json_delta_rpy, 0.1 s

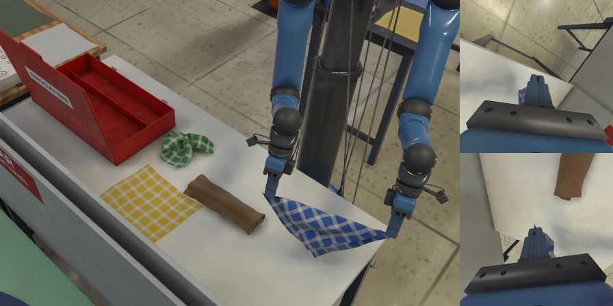R 500 -282 233, 36 -14 -92, -86 34 -39, 3. L 625 38 234, 36 -14 -92, 86 -33 39, 2. Base. Camera 1374 -416 1305, -69 1 -72, -1 100 3

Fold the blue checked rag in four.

{"right": {"position": {"x": 3.0, "y": -0.7, "z": -8.5}, "grip": 0.06}, "left": {"position": {"x": 2.7, "y": -0.8, "z": -8.4}, "grip": 0.00}}
